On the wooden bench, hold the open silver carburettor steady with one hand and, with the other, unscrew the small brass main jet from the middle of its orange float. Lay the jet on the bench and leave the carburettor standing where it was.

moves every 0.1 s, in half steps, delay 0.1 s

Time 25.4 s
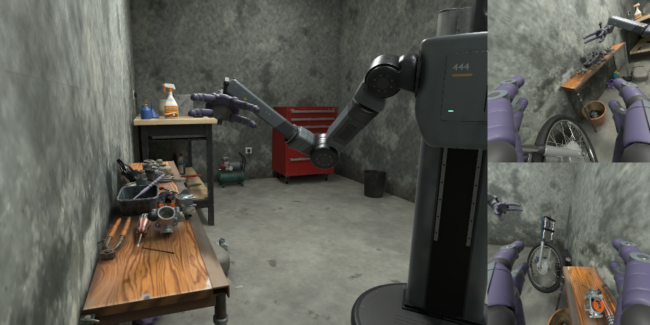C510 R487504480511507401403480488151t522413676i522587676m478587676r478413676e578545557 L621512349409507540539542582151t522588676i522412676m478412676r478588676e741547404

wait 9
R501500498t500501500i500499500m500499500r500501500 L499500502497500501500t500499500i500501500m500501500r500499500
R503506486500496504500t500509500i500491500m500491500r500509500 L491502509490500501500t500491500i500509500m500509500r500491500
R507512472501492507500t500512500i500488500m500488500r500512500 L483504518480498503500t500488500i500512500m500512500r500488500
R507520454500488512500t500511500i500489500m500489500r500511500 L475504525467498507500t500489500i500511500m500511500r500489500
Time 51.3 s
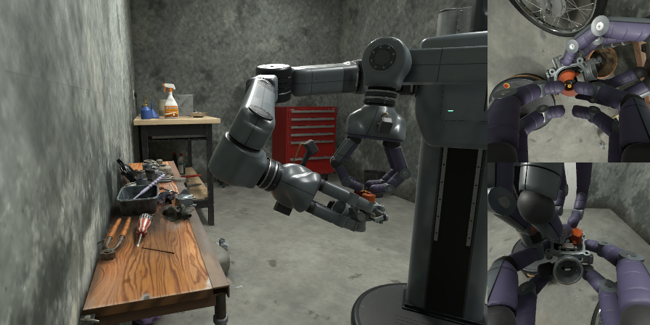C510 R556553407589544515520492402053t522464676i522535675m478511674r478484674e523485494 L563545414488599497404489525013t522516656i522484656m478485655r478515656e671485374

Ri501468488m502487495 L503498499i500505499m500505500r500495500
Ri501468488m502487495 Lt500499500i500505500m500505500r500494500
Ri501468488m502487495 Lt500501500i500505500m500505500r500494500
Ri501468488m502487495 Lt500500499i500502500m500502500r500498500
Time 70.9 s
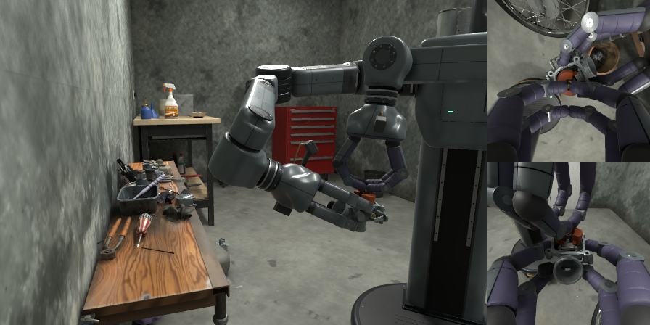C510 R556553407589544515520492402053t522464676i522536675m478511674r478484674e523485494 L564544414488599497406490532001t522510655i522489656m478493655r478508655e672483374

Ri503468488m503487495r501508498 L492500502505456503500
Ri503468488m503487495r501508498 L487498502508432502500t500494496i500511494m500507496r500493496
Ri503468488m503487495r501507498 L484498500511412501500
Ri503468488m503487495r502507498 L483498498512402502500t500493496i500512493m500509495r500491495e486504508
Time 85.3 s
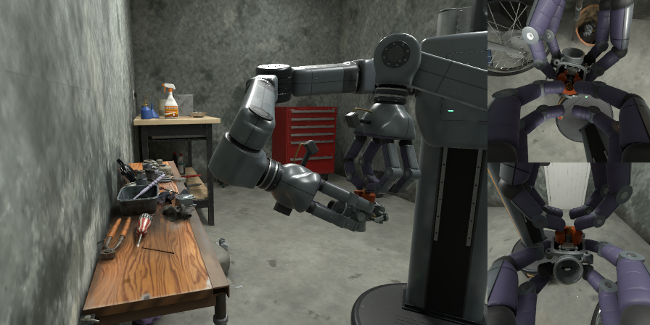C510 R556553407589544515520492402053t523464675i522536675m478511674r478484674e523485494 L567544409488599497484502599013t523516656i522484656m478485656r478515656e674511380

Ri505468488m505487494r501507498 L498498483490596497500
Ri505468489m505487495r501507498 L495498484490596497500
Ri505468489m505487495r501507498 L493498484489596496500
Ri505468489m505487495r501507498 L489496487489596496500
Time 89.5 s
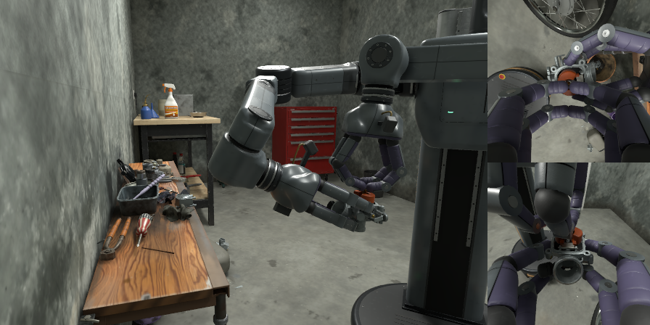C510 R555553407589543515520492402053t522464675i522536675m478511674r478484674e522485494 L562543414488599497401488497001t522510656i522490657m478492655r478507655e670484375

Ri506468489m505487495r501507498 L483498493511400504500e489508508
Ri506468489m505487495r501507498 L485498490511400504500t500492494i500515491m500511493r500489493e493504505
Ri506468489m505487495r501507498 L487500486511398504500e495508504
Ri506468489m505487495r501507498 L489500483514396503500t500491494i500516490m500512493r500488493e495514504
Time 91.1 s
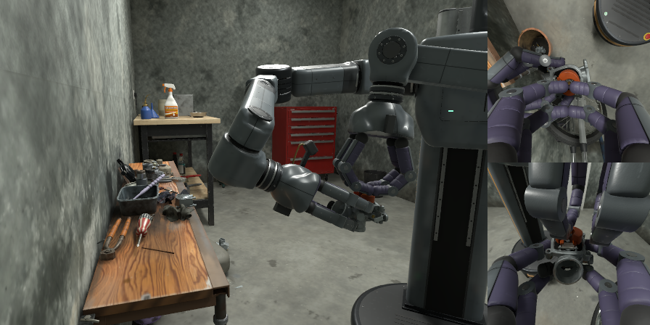C510 R555553407589543515520492402053t523464675i522536675m478511674r478484673e523485494 L562543403488599497599513511000t522510656i522490657m478493655r478507655e673499376

Ri506468489m505487495r501508498 L517502507510404503500e508522502
Ri506468488m505487494r501508498 L516502509510404503500
Ri506468489m505487495r501508498 L514504512512404502500
Ri506468489m505487495r501507498 L510504515512402502500
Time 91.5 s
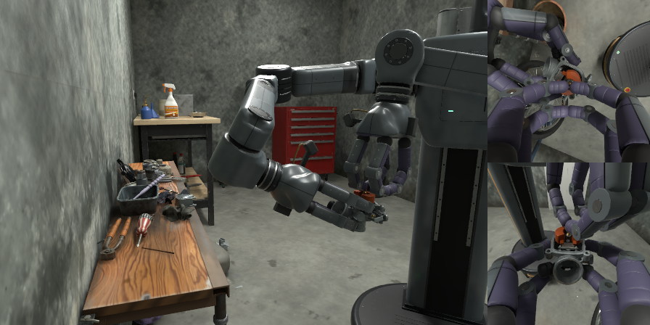C510 R556553407589543515520492402053t523464675i522536675m478511674r478484674e523485494 L565543405488599497572511569000t522510656i522490657m478493655r478507655e675503376

Ri506468489m505487495r501507498 L507502516510402503500
Ri506468488m505487494r501507497 L504502518510404503500e495526513
Ri506468489m505487495r501507498 L501502519512404502500e491526516
Ri506468488m505487494r501507498 L498502517512404502500e487528520
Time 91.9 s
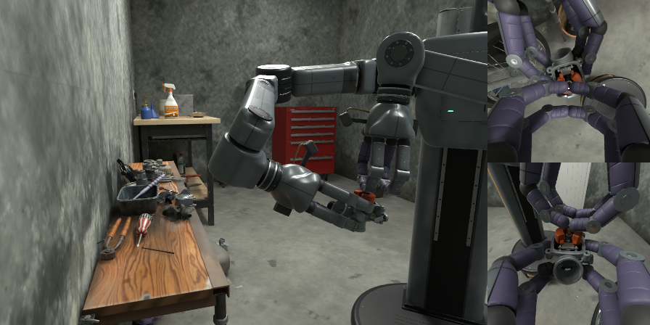C510 R556553407589543515520492402053t523464675i522536675m478511674r478484674e523485494 L567544408488599496506504600000t522510656i522490657m478493655r478507655e674510379

Ri506468489m505487495r501508498 L495502518510406503500
Ri506468489m505487495r501508498 L494500515510420503500t501485489i499524483m500520486r500480486
Ri506468489m505487495r501508498 L494500511508440502500t501488492i499520487m500516490r500484490
Ri506468489m505487495r501507498 L497500505504466500500t500495497i500508496m500507497r500493497
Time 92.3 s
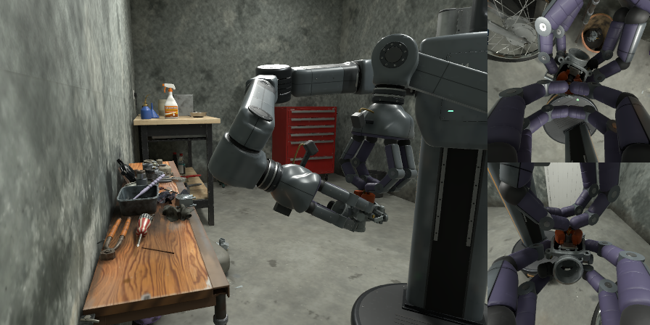C510 R556553407589543515520492402053t522464675i522536675m478511674r478484674e523485494 L566544412488599497441495580000t522510656i522490657m478493655r478507655e671516384

Ri506468488m505487494r501507498 Lt499501500i500499500m500499500r500501500
Ri506468488m505487494r501507498 Lt499502500i500498500m500498500r500502500
Ri506468489m505487495r501507498 Lt500504500i500496500m500497500r500503500
Ri506468489m505487495r501507498 Lt500505500i500495500m500496499r500504499
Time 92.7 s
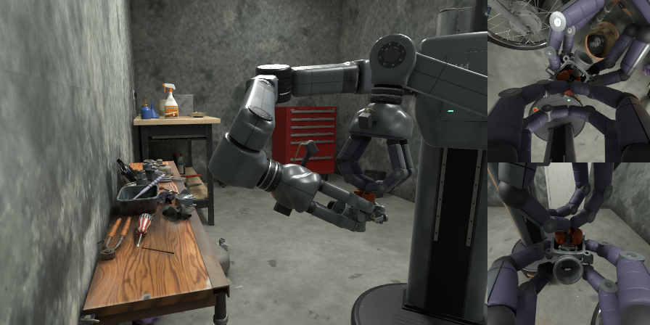C510 R556553407589544515520492402053t523464675i522536675m478511674r478484674e523485494 L566544412488599497429494570002t521511656i522489657m478491656r478509655e670517385

Ri506468489m505487495r501507498 Lt500505500i500494500m500494500r500506500
Ri506468488m505487494r501507498 Li500497499
Ri506468488m505487494r501507498 Lt500501500r500504501
Ri506468488m505487494r501507498
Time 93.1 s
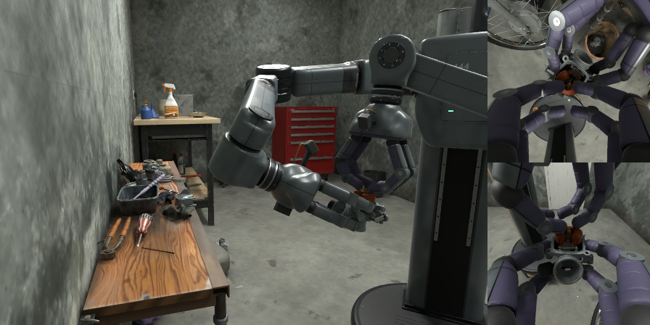C510 R556553407589544515520492402053t523464675i522536675m478511674r478484674e523485494 L566544412488599497429494571013t522516656i522484657m478486655r478514655e670517385

Ri506468489m505487495r501507498
Ri506468489m505487495r501507498
Ri506468489m505487495r501507498
Ri506468488m505487494r501507498
Ri506468488m505487494r501507498
Ri506468488m505487494r501507498 L500500500500502500500
Ri506468489m505487495r501507498 L502498496497524501500
Ri506468489m505487495r501507498 L507498492494550499500
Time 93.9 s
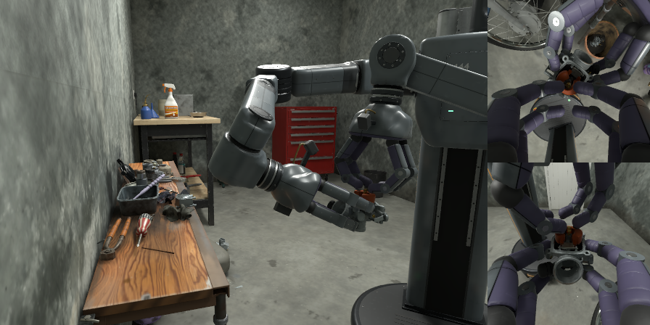C510 R556553407589544515520492402053t523464675i522536675m478511674r478484674e523485494 L565544412488599497432494573013t522516656i522484656m478485656r478515656e670517385

Ri506468489m505487495r501507498 L507498488490574497500e513470477
Ri506468488m505487494r501507498 L506496485490590497500e514464474
Ri506468488m506487494r501507498 L502496483490594497500e513466477
Ri506468488m506487494r501507498 L497498485488594498500
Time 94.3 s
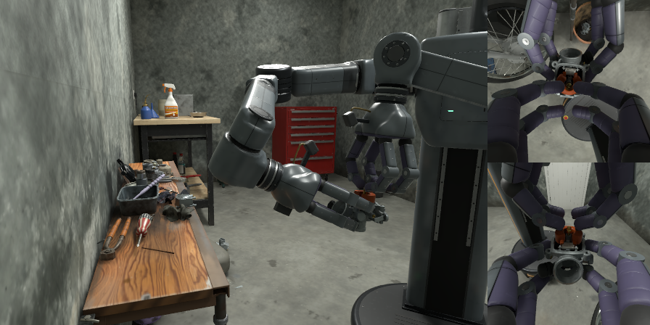C510 R556553407589544515520492402053t523464675i522536675m478511674r478484674e523485494 L567543409488599497494502600013t522516656i522484656m478485656r478515656e673510380

Ri506468489m506487495r501507498 L494498485488596498500
Ri506468489m506487495r501507498 L490498490490596497500
Ri506468489m506487495r501507498 L488496493489596496500
Ri506468488m506487494r501507498 L487498499489598496500
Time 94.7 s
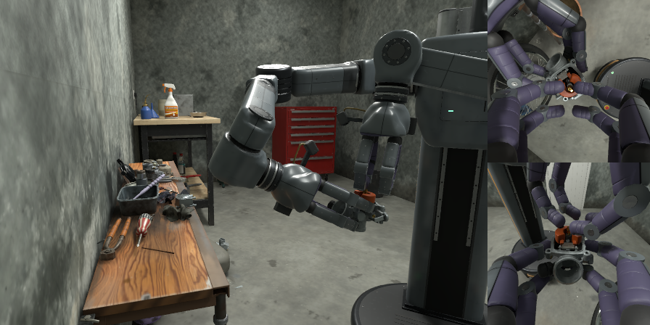C510 R556553407589544515520492402053t523464675i522536675m478511674r478484674e523485494 L565543406488599497555509583013t522516656i522484656m478485656r478515656e673505378

Ri506468488m506487494r501507498 L486496504488598498500e491470495
Ri506468488m506487494r501507498 L489498508489600499500e494470494
Ri506468489m506487495r501507498 L495498509489600496500e496474495
Ri506468489m506487495r501507498 L499498511489600496500e497478496
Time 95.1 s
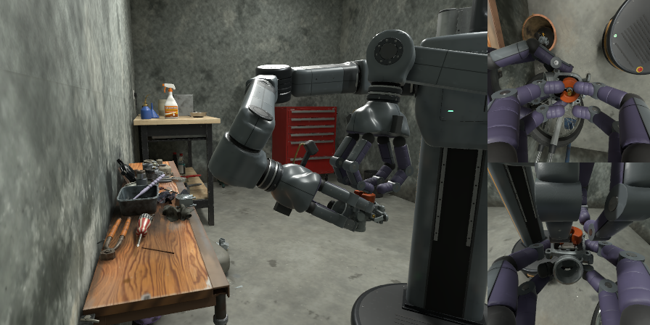C510 R556553407589544515520492402053t523464675i522536675m478511674r478484674e523485494 L562543408488599497599512511013t522516656i522484656m478485656r478515656e671497377

Ri506468489m506487495r501507498 L502500513488600498500e500482496
Ri506468488m506487494r501507498 L505500512488600498500e506484494
Ri506468488m506487494r501507498 L510502508489600496500e506484494
Ri506468488m506487494r501507498 L514500503489600496500e509482491
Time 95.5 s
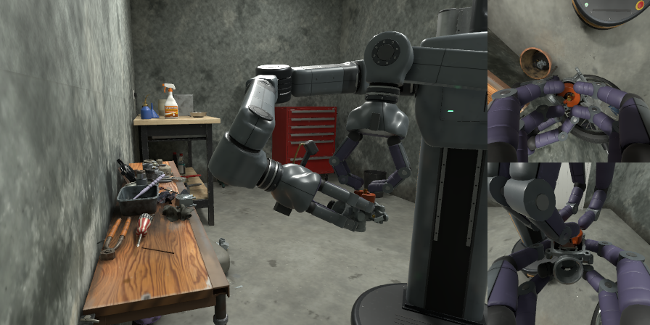C510 R556553407589544515520492402053t523464675i522536675m478511674r478484674e523485494 L563543410488599496584508446013t522516656i522484656m478485656r478515656e671495376

Ri506468489m506487495r501507498 L513500501489598496500e515484490
Ri506468489m506487495r501507498 L514500496489596496500e514488492
Ri506468489m506487495r501507498 L512500491489596496500e514488492
Ri506468488m506487494r501507498 L509500487490596497500e514486492
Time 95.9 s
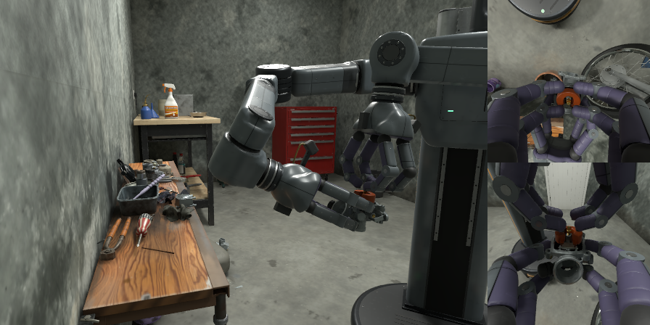C510 R556553407589544515520492402053t523464675i522536675m478511674r478484674e523485494 L566543409488599496524499403013t522516656i522484656m478485656r478515656e674491374

Ri506468488m506487494r501507498 L506500485490596497500e511482492
Ri506468488m506487494r501507498 L500498484488594498500
Ri506468489m506487495r501507498 L497500485488594498500
Ri506468489m506487495r501507498 L492498486489592496500
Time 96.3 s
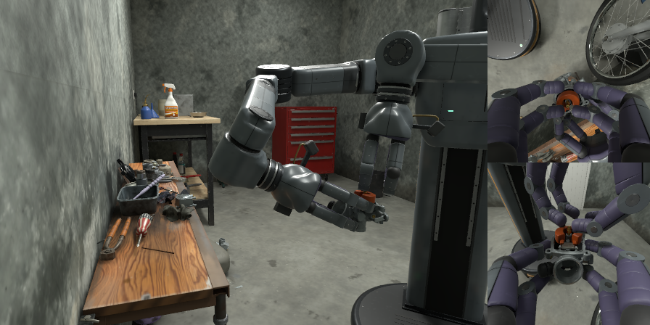C510 R556553407589544515520492402053t523464675i522536675m478511674r478484674e523485494 L566543406488599497453491412013t522516656i522484656m478485656r478515656e676488372

Ri506468489m506487495r501507498 L489498487489592496500
Ri506468488m506487494r501507498 L487500491489592499500
Ri506468488m506487494r501507498 L485500494489592499500
Ri506468488m506487494r501507498 L484498496488594498500e485484506
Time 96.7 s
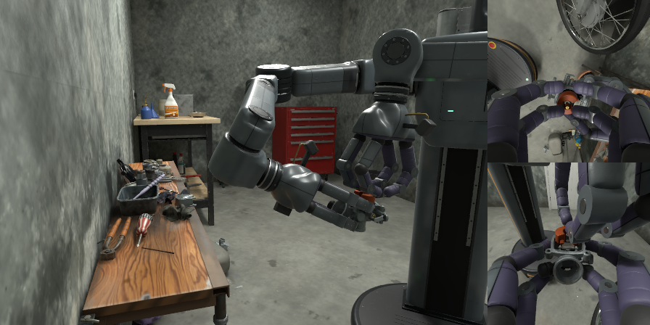C510 R556553407589544515520492402053t523464675i522536675m478511674r478484674e523485494 L563543403488599497407488466013t522516656i522484656m478485656r478515656e675485373

Ri506468489m506487495r501507498 L485498498489590496500e485480506
Ri506468489m506487495r501507498 L487498502492574498500
Ri506468489m506487495r501507498 L492498502494550499500t501494499i500505499m500505500r500495500
Ri506468488m506487494r501507498 L497496501496524500500i500505499
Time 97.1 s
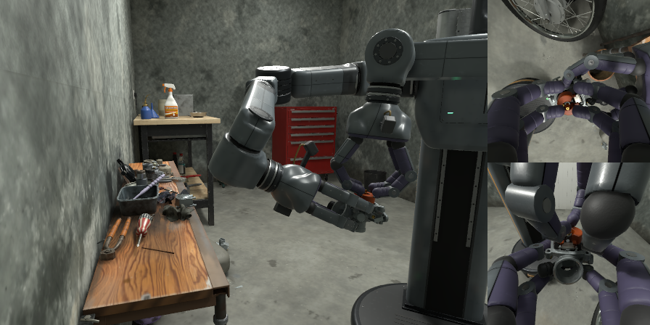C510 R556553407589544515520492402053t523464675i522536675m478511674r478484674e522486495 L560543403489599497404490527013t522516656i522484656m478485656r478515656e672483374

Ri506468488m506487494r501507498 Li500505500r500495500
Ri506468488m506487494r501507498 Lt500496500i500504500m500505500r500495500
Ri506468489m506487495r501507498 L500500500i500504500m500499500r500495500
Ri506468489m506487495r501507498 Lt500497500i500505500m500499500r500499500
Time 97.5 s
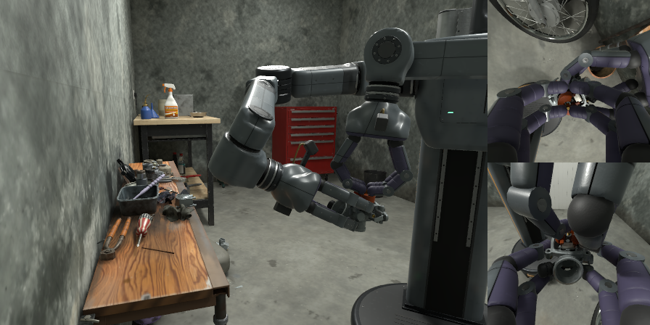C510 R556553407589544515520492402053t523464675i522536675m478511674r478484674e522486495 L560543403488599496406490533000t522508656i522490656m478489656r478510656e672482374

Ri506468489m506487495r501507498 Lt500501499i500501499m500503498r500498498
Ri506468488m506487494r501507498 Lt500497497i500506496m500510495r500493495
Ri506468488m506487494r501507498 Lt500498498i500504497m500508497r500494497
Ri506468488m506487494r501507498 Lt500497498i500505497m500508496r500493496
Ri506468489m506487495r501507498 Lt500501500i500500499m500504498r500497498
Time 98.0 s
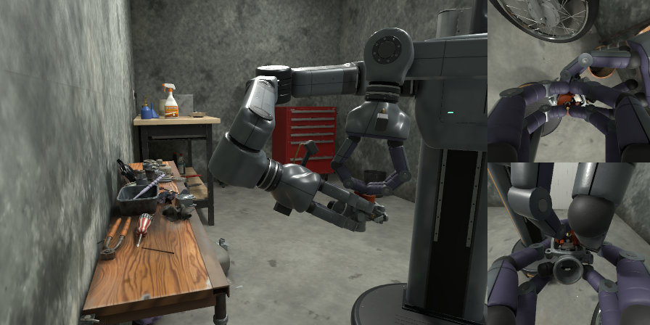C510 R556553407589544515520492402053t522464675i522536675m478511674r478484674e522486495 L560543403488599496406490533000t522508655i522492655m478489656r478509656e672482374

Ri506468489m506487495r501507498 L503500499502490501500i500500499m500504498r500497498
Ri506468489m506487495r501507498 L507500499505464503500i500501500
Ri506468488m506487494r501507498 L512502500508440502500t500498499i500502499m500506497r500495497
Ri506468488m506487494r501507498 L516502500510420503500t500493496i500510494m500513492r500487492
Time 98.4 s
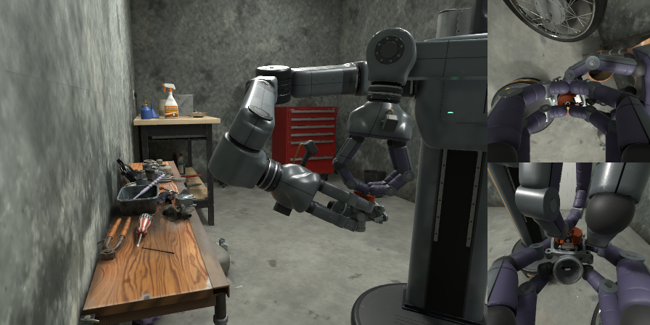C510 R556553407589544515520492402053t522464675i522536675m478511674r478484674e522486495 L561543403488599497401488507000t522509655i522492655m478489656r478510656e673484373

Ri507468488m506487494r501507498 L517502502510408503500t500488492i500517488m500521486r500480486e512508495
Ri507468489m506487495r501507498 L517502507511406501500t500491494i500514491m500518488r500483488e509504496
Ri507468489m506487495r501507498 L515502510512408502500t500496498i500507496m500513493r500488493
Ri507468489m506487495r501507498 L512502511511408504500t500501500i500501499m500507496r500493496
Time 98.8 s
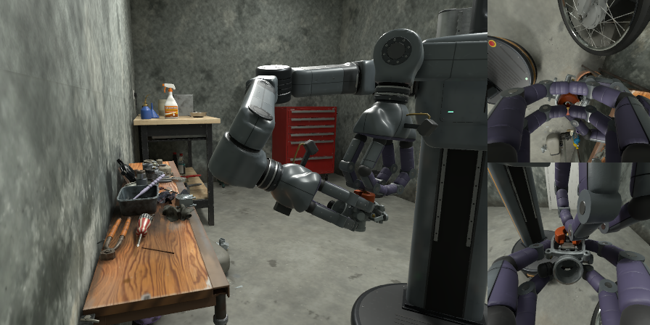C510 R556553407589544515520492402053t522464675i522536675m478511674r478484674e522485495 L565544404488599497416488448000t523507654i522493653m478489656r478510656e675485373

Ri507468489m506487495r501507498 L509500512510408503500t500503501i500497501m500504498r500497498
Ri507468489m506487495r501507498 L509502516511408501500
Ri507468489m506487495r501507498 L505502519512408502500
Ri507468488m506487494r501507498 L501500519512408502500t500496497i500506496m500510494r500490494e496506503
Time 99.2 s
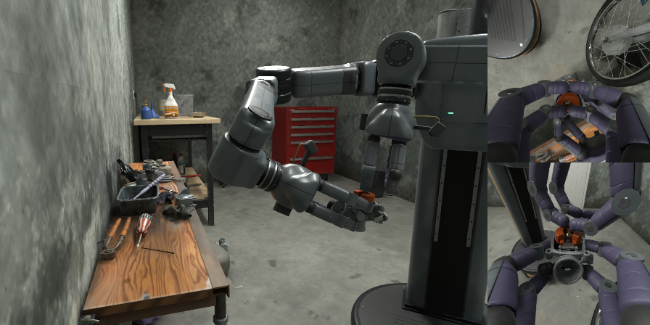C510 R555553407589543515520492402053t522464675i522536675m478511674r478484674e522486495 L567544407488599497471493405000t523510655i522491654m478489656r478510656e676488372

Ri507468489m506487495r501507498 L499500518511406501500t500490494i500514491m500518489r500483489e490506506
Ri507468489m506487495r501507498 L497500519511406501500t500488492i500518488m500522485r500478485e489514508
Ri507468489m506487495r501507498 L493500517511404504500t500492496i500512493m500518489r500482489e489516508
Ri507468489m506487495r501507498 L490500515511404504500t500497498i500506496m500513492r500487492
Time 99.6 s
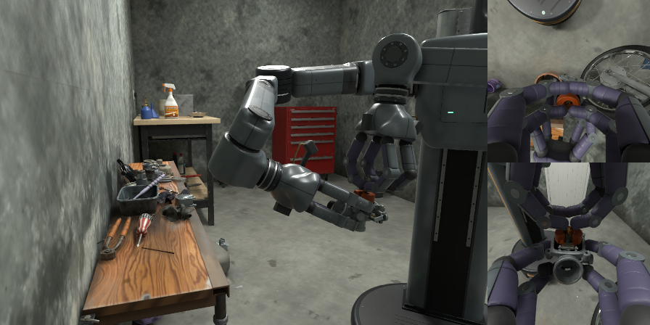C510 R556553407589543515520492402053t522464675i522536675m478511674r478484674e522485495 L567544411488599497542502409000t523507653i522493653m478489656r478510656e675491373

Ri507469489m506487494r501507498 L488498514512404502500t499501500i500501500m500508496r500493496
Ri507468488m506487494r501507498 L484498512512404502500t499504502i500496502m500503499r500497499
Ri507468489m506487495r501507498 L482498508511402504500t500504501m500503498
Ri507468489m506487495r501507498 L481498505511400504500m500503498r500496498e482512513
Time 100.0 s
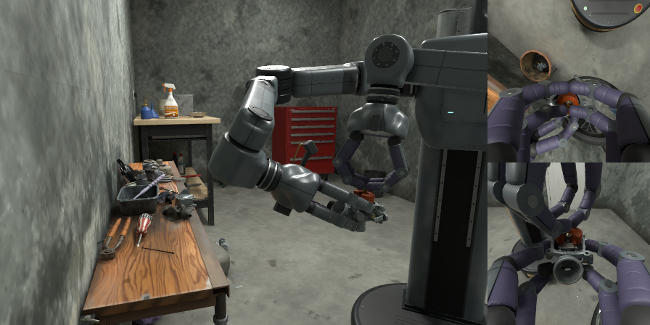C510 R555553407589543515520492402053t522464675i522536675m478511674r478484674e522486494 L564543414488599497592510462000t522510654i522492654m478490656r478510656e672495376

Ri507468489m506487495r501507498 L481498501511400504500t500497498i500505497m500509495r500490495
Ri507468489m506487494r501507498 L481498497511400504500t500490494i500514491m500516489r500483489
Ri507469489m506487494r501507498 L483498493513398505500t500487492i500519488m500522485r500478485
Ri507468489m506487494r501507498 L484498491513396505500t500491495i500513492m500520487r500479487
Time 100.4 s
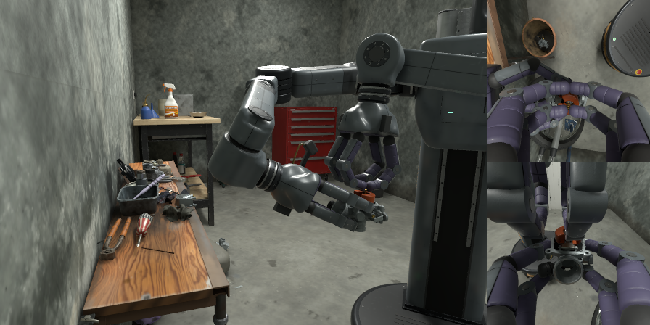C510 R556553407589543515520492402053t523464675i522536675m478511674r478484674e522486494 L559543413488599497587512548000t522508653i522494652m478490656r478510656e667500379

Ri507468489m506487494r501507498 L486498488512396502500t500496498i500507496m500514491r500484491e490514510
Ri507468489m506487495r501507498 L488498484511396504500t499500500i500502499m500509495r500490495e491512509
Ri507469489m506487495r501507498 L491498484511396504500t500504502i500496502m500504498r500495498e497520510
Ri507469489m506487494r501507498 L496498482511396504500t500504502i500495502m500503498r500496498e499524511
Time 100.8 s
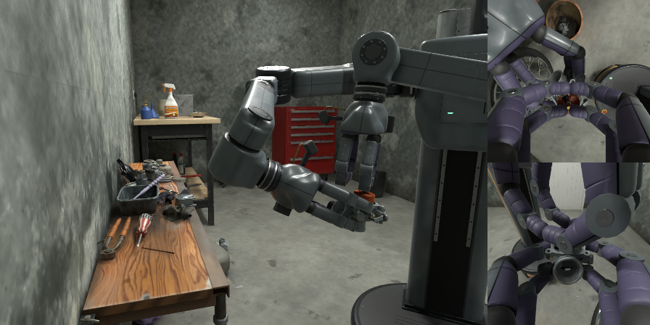C510 R555553407589543515520492402053t522464675i522536675m478511674r478484674e522486495 L556542410488599497525506597000t522509654i522493653m478490656r478510656e665504382

Ri507468489m506487495r501507498 L502500480511396504500e502526508
Ri507468488m506487494r501507498 L503502481511396504500t500496498i500505497m500510494r500490494e505528507
Ri507468489m506487495r501507498 L505500482511402504500t500490494i500514491m500517489r500482488e505526507
Ri507468489m506487494r501507498 L507500488510422503500t500487491i500519488m500522485r500478484e506522506
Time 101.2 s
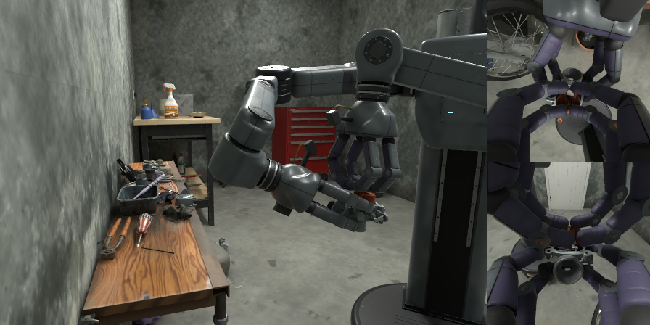C510 R556553407589543515520492402053t523464675i522536675m478511674r478484674e522486495 L557542406488599497457498590000t522510654i522492653m478490656r478510656e665508383

Ri507469489m506487494 L507500492506446501500t500490494i500514491m500521486r500478485
Ri507468489m506487495 L505496496502474501500t500495497i500509495m500516490r500483489
Ri507469489m506487494 L503490499t500499499i500503498m500511493r500488493
Ri507469489m506487494 L502486501t500503501i500497501m500506497r500494496
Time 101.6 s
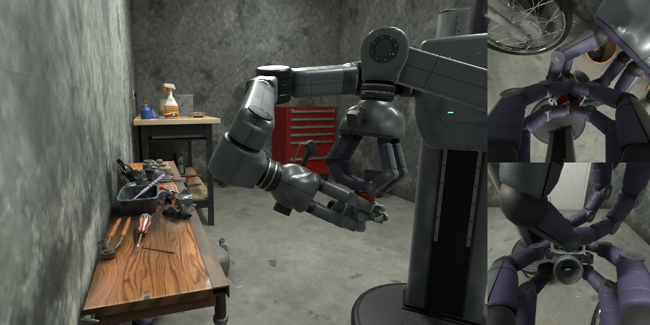C510 R556553407589543515520492402053t523464675i522536675m478511674r478484674e522486495 L558542405488599497429494570000t522508653i522494652m478489656r478510656e666512384

Ri507468488m506487494 L502482501500500500500t500504502i500495502m500503498r500496498
Ri507468489m506487495 L504478502
Ri507468489m506487495 L504476502t500498499i500502499m500508495r500492495
Ri507468489m506487495 L504478502t500491495i500512493m500516490r500484489
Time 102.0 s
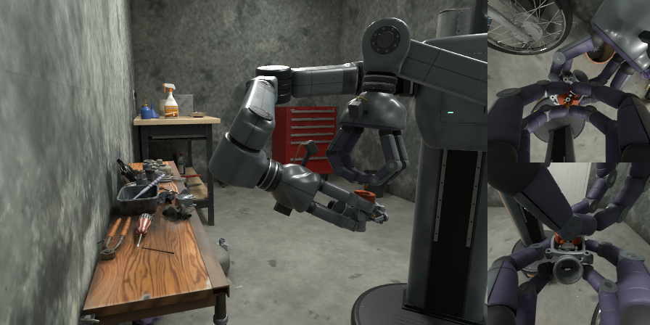C510 R556553407589544515520492402053t523464675i522536675m478511674r478484674e522486495 L558538405488599497429494570003t522511654i522490654m478489656r478510656e666510384

Ri507468488m506487494 L502482501t500487492i500519488m500522485r500478484
Ri507468488m506487494 L502488501t500490494i500515491r500479485
Ri507468489m506487494 L502492501t500495497i500509495m500516490r500483489
Ri507468489m506487495 Lt500499499i500503498m500511493r500488493
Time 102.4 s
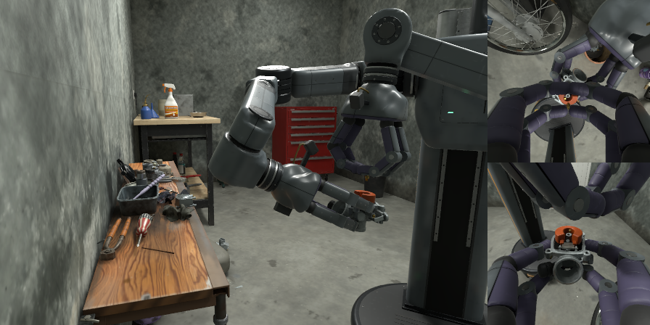C510 R556553407589544515520492402053t522464675i522536675m478511674r478484674e522486495 L559534405488599497429494570000t522507652i522494652m478489656r478510656e665509384

Ri507468489m506487495 Lt500503502i500498501m500506497r500494497
Ri507468488m506487494 Lt500505502i500495502m500503498r500496498
Ri507468489m506487494
R497498501i507468489m506487494 L503496499t500498499i500502499m500508495r500492495
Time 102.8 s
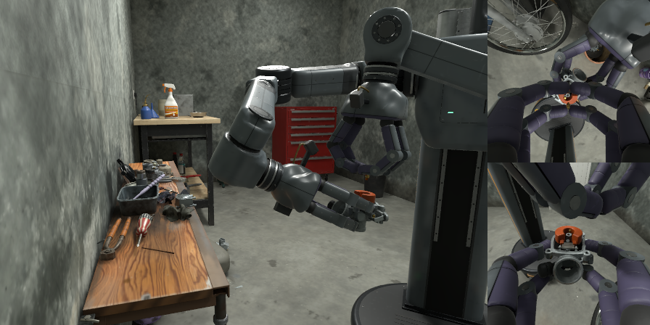C510 R556553407589544515520492402053t523464675i522536675m478511674r478484674e522486495 L559534405488599497429494570001t522511654i522491653m478489656r478510656e665509384

R486500504498496504500i507468489m506487495 L504490500t500491495i500512493m500516490r500484489
R475500509494492506500i507468488m506487494 L508484502t500486492i500519488m500522485r500478484e504488493
R465500513492488507500i507468488m506487494 L510476503500502504500t500490494i500515491r500479485e512476482
R456500517488482509500i507468489m506487494 L512470502500506509500t500495497i500509495m500516490r500483489e523472474
